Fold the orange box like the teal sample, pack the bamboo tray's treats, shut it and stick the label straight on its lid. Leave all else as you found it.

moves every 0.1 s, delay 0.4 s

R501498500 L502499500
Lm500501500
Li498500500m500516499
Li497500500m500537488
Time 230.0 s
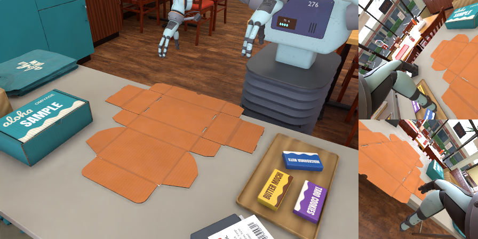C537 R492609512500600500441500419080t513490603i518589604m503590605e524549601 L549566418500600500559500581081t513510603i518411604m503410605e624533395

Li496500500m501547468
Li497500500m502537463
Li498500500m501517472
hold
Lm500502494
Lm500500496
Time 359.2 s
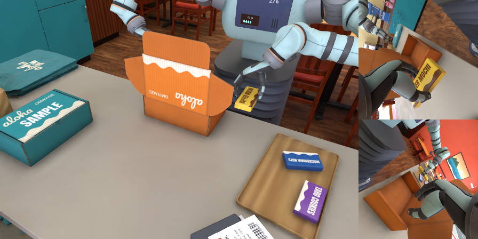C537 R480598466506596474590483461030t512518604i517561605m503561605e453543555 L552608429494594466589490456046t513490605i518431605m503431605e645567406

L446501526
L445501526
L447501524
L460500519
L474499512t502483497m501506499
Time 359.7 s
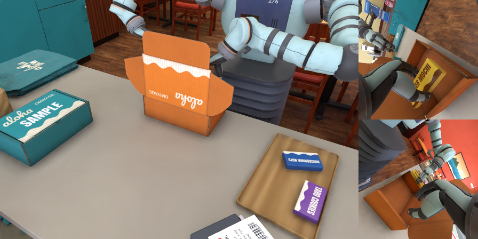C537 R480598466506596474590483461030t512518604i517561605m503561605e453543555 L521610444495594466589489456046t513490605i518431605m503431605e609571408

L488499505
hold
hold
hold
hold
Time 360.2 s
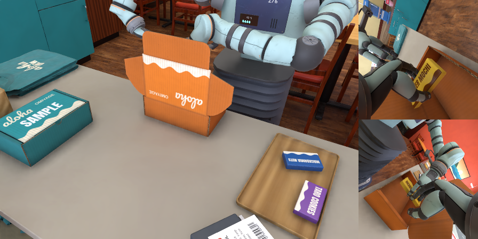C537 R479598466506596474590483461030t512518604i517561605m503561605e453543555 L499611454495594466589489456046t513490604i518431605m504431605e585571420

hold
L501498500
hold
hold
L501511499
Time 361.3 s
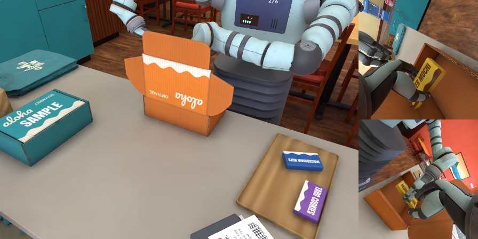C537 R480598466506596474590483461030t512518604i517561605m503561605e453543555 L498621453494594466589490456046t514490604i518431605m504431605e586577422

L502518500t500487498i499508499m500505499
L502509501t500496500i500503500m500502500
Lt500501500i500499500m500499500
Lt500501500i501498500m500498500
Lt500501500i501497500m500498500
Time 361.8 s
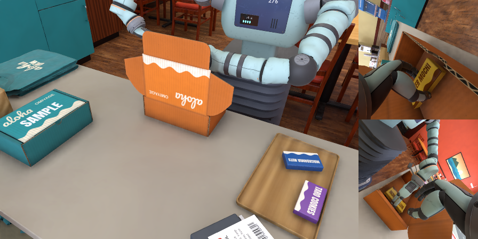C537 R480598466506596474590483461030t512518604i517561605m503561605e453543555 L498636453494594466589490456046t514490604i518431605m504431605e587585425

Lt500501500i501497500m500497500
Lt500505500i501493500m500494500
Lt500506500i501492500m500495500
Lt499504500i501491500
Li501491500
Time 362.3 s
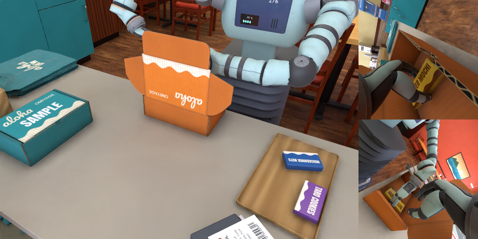C537 R480598466506596474590483461030t512518604i517561605m503561605e453543555 L498637453493594466589491456051t514493604i517430605m504429605e587586426

L500500500i501491500
hold
Li501493499
hold
hold
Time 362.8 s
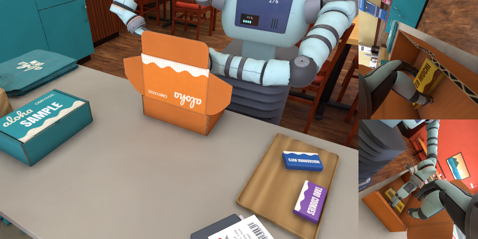C537 R480598466506596474590483461030t512518604i517561605m503561605e453543555 L498637453493594467589491456061t513498604i517425606m504424605e587586426

hold
hold
L502487501i501498500
L503473502
L504458502i500504500
L508448501500499500500t500503500i499501500m500496500
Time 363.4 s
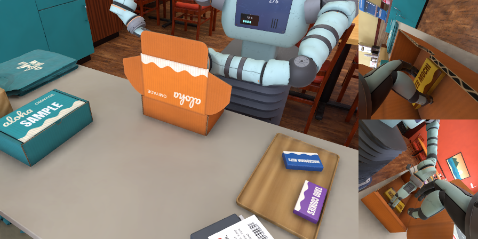C537 R480598466506596474590483461030t512518604i517561605m503561605e453543555 L498637453493594467589491456064t513498604i517420605m504424605e587586426

L522454494500496500500t500506500i499498500m500494500
L537466486501492500500
L547480479501490500500t500503500
L552491476501489500500
L554494475501488500500
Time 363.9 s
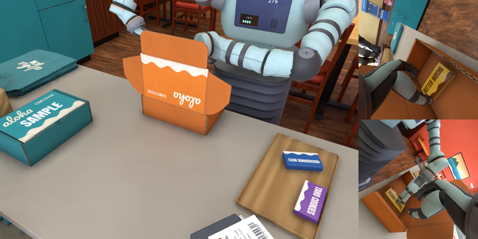C537 R480598466507596474590483461030t512518604i517561605m503561605e453543555 L499621453494594466590491457064t513499604i518421605m504423605e587578422

L554495475501488499500
L553495475501489499500
L553496475501488499500
L551498472501484500500e553496496
L548500468501479500500
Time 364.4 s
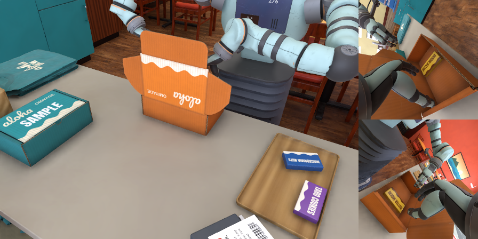C537 R480598466507596474590483461030t512518604i517561605m503561605e453543555 L524611443498594467596493474074t512504604i517417605m504418605e608572409

L543503463502472501500
L539506459502465502500
L537508458502462502500
L536508458501462502500
L533508461500462502500
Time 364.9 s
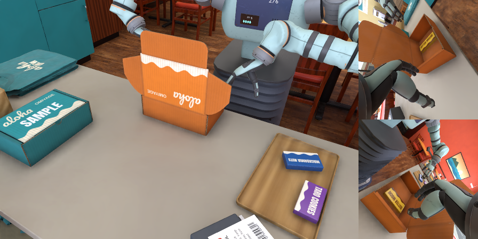C537 R480598466507596474590483461030t512518604i517561605m503561605e453543555 L552610428507595470600493501074t512504604i517417605m504418605e637569405

L530509465500462502500
L529509468500463502500
L527508470499465502500
L524507473499469502500
L521507476499473502500
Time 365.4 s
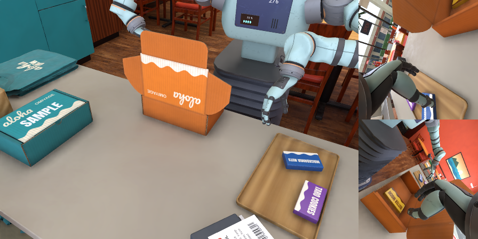C537 R480598466506596474590483461030t512518604i517561605m503561605e453543555 L573614406519597483576497564074t512504604i517417605m504418605e654567409

L518506481499478502500
L514504486499484501500
L508501493499491500500
hold
hold
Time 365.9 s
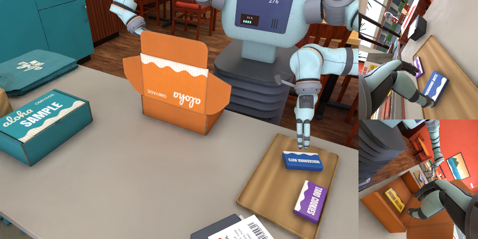C537 R480598466506596474590483461030t512518604i517561605m503561605e453543555 L587619390521598496521499598074t512504604i517417605m504418605e658566410

hold
hold
L500507501
L500516501
L500520502500499500500
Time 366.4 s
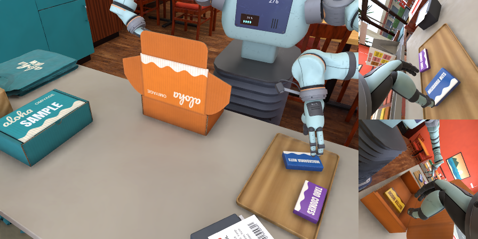C537 R480598466506596474590483461030t512518604i517561605m503561605e453543555 L590620387521598498509500600074t512504604i517417605m504418605e658566410

L501522502
L501521502
L501519501
L500516501500500501500
L501513501t500497500i500504500m500503500
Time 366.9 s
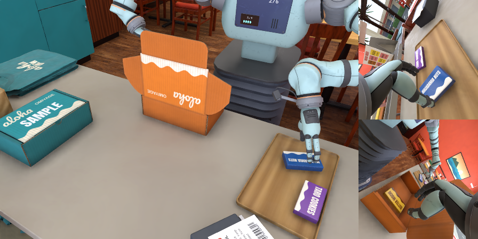C537 R480598466506596474590483461030t512518604i517561605m503561605e453543555 L590628388521598498508500600074t512504604i517417605m504418605e657570410

L501507501t500495500i500506500m500505500
Lt500495500i500506500
Lt500495500i500506500m500505500
Lt500495500i500506500m500505500
Lt500495500i500506500m500505500
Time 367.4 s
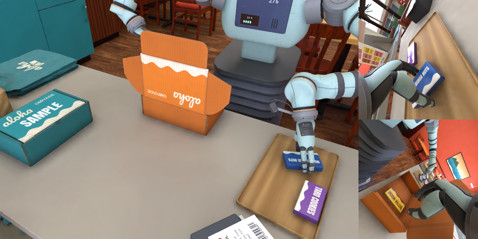C537 R480598466506596474590483461030t512518604i517561605m503561605e453543555 L590637388521598498508500600070t513502604i517419605m504419605e656577412

Lt500495500i500506500m500505500
Lt500500501i500501500m500505500
Lt500498500i500501500m499500500
Lt500491500i500505500m500501500
Lt501484499i500509500m500502500
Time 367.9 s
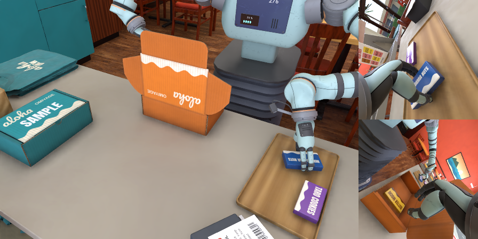C537 R480598466506596474590483461030t512518604i517561605m503561605e453543555 L589638388520598498508500600056t513496604i517428605m504427605e656577412

Lt501481498i500512499m500505499
L501496500m500506499
L501486500i500513499m500507499
L500473501
L499463503
L496459507500502500500
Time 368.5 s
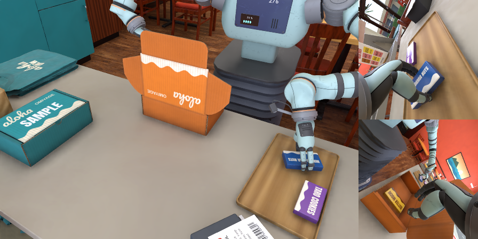C537 R480598466506596474590483461030t512518604i517561605m503561605e453543555 L589637388520598498508500600053t513494605i517428605m504428605e656577412

L492465512500512500500
L488475517500523499500
L486484522500531499500
L484488526500536500500
L482491528501538501500
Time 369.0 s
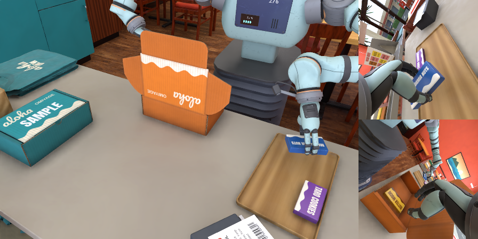C537 R480598466506596474590483461030t512518604i517561605m503561605e453543555 L588621390520598497512500599053t513494604i518429605m504428605e657569410

L480492529501539501500e507497503
L480492529500538500500e504494500
L480492529500538500500e501495499
L480492529500538501500e499498499
L481492529501538501500
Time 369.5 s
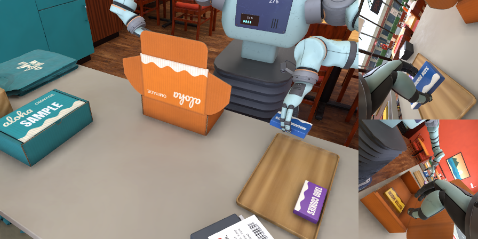C537 R480598466506596474590483461030t512518604i517561605m503561605e453543555 L578614402515598486569500572053t513494604i518429605m504428605e661566411

L481492529501538500500
L479492528501539500500
L478494526501539501500
L475495525501535501500
L464497525500522501500
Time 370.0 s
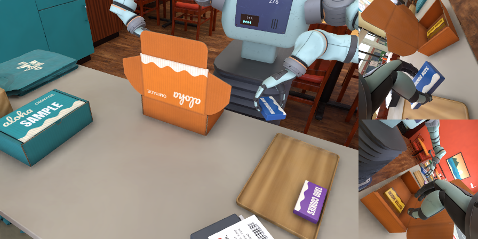C537 R480598466506596474590483461030t512518604i517561605m503561605e453543555 L566610418502598479600500508053t513494604i518429605m504428605e661564411

L454499527
L448500526
L447501524
L447502523
L449503522
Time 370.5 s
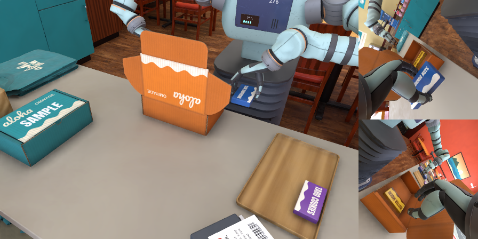C537 R480598466506596474590483460030t512518604i517561605m503561605e453543555 L549608432490598481588500453053t513494604i518429605m504428605e646565406

L461502517
L475500511
L489499505
L498498502
hold
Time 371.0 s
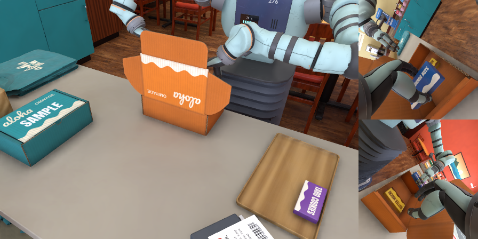C537 R480598466506596474590483461030t512518604i517561605m503561605e453543555 L520610444491598481588499453053t513494604i518429605m504428605e612569407

hold
L501512499
L500525498
L500532497
L500535498
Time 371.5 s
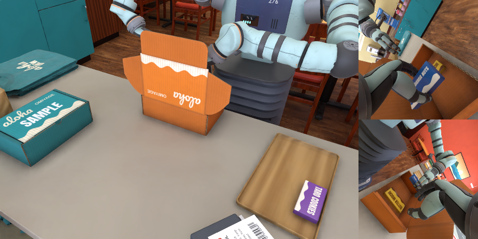C537 R480598466506596474590483461030t512518604i517561605m503561605e453543555 L515610445490598481588500453053t513494604i518429605m504428605e605569409

L501534499e503526510
L501530499
L501524500
L502518501500500500500t500487499i499509499m500504499
L502509501t500496500i500503500m500501500
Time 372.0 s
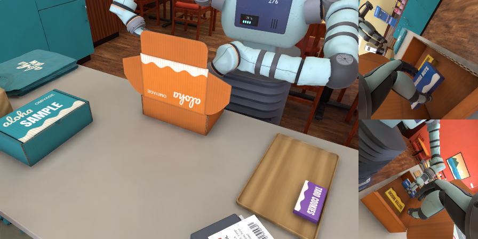C537 R480598466506596474590483461030t512518604i517561605m503561605e453543555 L515627444490598481589500453053t513494604i518429605m504428605e606579412

L501502500t500501500i500499500m500499500
Lt500501500
Lt500501500i500498500m500498500
Lt500502500i500498500m500497500
Lt500505500i500493500m500494500
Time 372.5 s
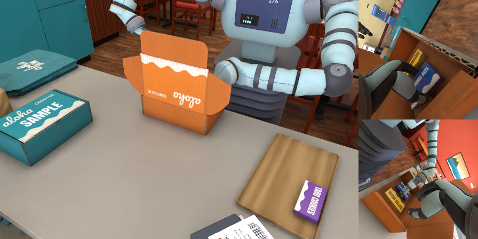C537 R480598466506596474590483461030t512518604i517561605m503561605e453543555 L515637444490598482588500453055t513495604i517429605m504428605e607587415

Lt500505500m500494500
Lm500495500
Lt500501500m500496500
hold
hold
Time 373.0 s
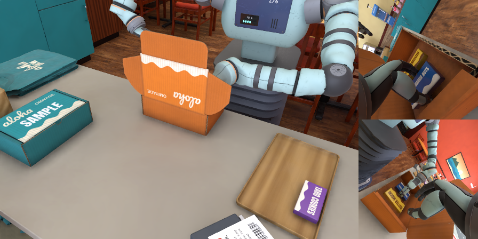C537 R480598466506596474590483461030t512518604i517561605m503561605e453543555 L515637444490598482588500453063t513499604i518423605m504423605e607587415

hold
L502485502
L503470502
L505455502m500501500
L509446501t500501500i500499500m500501500
L525454494499501500500m500501500
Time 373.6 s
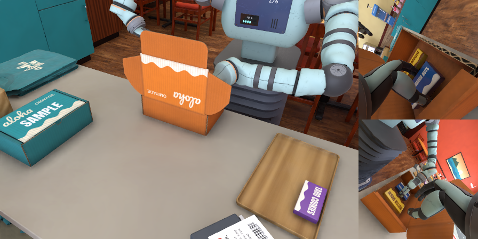C537 R480598466506596474590483461030t512518604i517561605m503561605e453543555 L515637444490598482589500453069t513501604i518420605m504420605e607587415

L543468485499501501500m500499500
L553481479499501501500
L557489477498501501500
L555494472498501501500
L550497466498501501500
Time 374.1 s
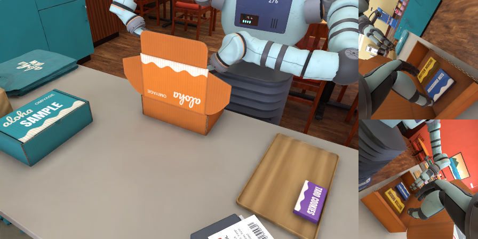C537 R479599466507596474590483461030t512518604i517561605m503561605e453543555 L520615443490598481588500453070t512502604i518420605m504420605e611573409

L540502457497501501500
L532506449497501501500e542495510
L528507445497501501500e533498510
L526507445496501501500
L525508445496501502500
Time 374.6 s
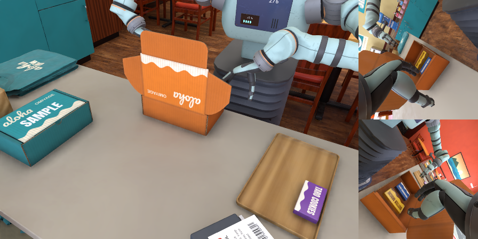C537 R480598466506596474590483461030t512518604i517561605m503561605e453543555 L549609429486596477587501451071t512502604i518420605m504419605e644566406

L525507445496501502500
L525507445495502502500
L524507446495502502500
L523507448496501502500
L522507451496501501500
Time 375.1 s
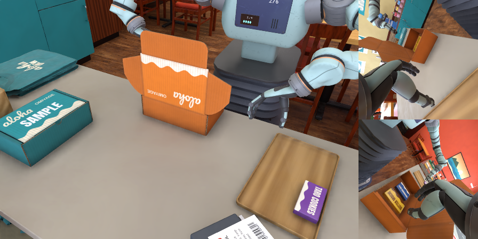C537 R480598466506596474590483461030t512518604i517561605m503561605e453543555 L564613400482594472586501449071t512502604i518420605m504419605e662564411

L520506456496501501500
L518504461497501501500
L514503470497501501500
L510503478
L505501489498500500500
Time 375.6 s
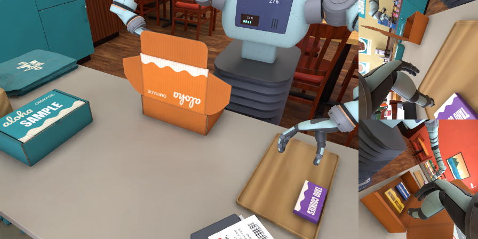C537 R480598466506596474590483461030t512518604i517561605m503561605e453543555 L577618370478592467584501446071t512502604i518420605m504419605e663569413

L501499498
hold
hold
hold
hold
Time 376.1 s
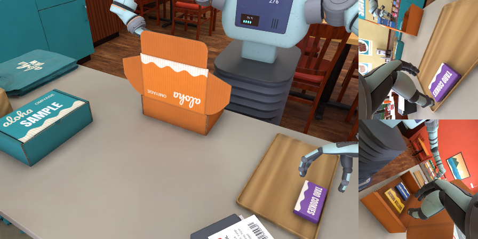C537 R480598466506596474590483461030t512518604i517561605m503561605e453543555 L584620354475590464584501445071t512502604i518420605m504419605e659572411

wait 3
L501509501
L501520500500501500500
L501526499500502500500
L500527500
L501524501
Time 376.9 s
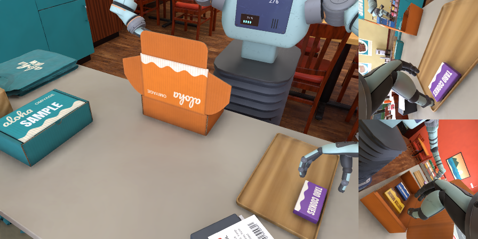C537 R480598466506596474590483461030t512518604i517561605m503561605e453543555 L584620354476590463584500445071t512502604i518420605m504419605e659572411

L501519501t500496500i500504500m500503500
L501510501t500494500i500506500m500505500
L501502501
Lt500495500i500506500m500505500
Lt500495500i500506500m500505500
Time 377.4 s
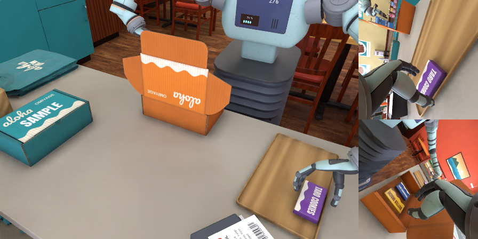C537 R480598466506596474590483461030t512518604i517561605m503561605e453543555 L584634354475590464583501444071t512502604i518420605m504419605e655580412

Lt500494500i500506500m500505500
Lt500499500i500501500m500505500
Lm500505500
Lt500498500i500501500m500501500
Lt501491500i500505500m500502499
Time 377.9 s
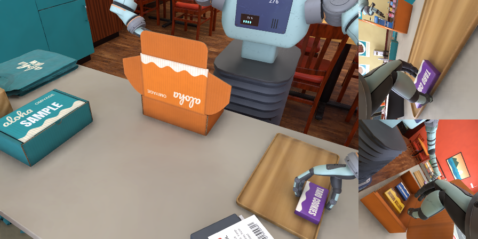C537 R480598466506596474590483461030t512518604i517561605m503561605e453543555 L584637354475590464583500444057t513495604i518427605m504425605e654581413

Lt501485499i500509500m500503499
Lt501482498i500511499m500505499
L500497501500501500500
L500486501t502482498i500513499m500507499e501490497
L500473501
L500463504
L498458510i499512499
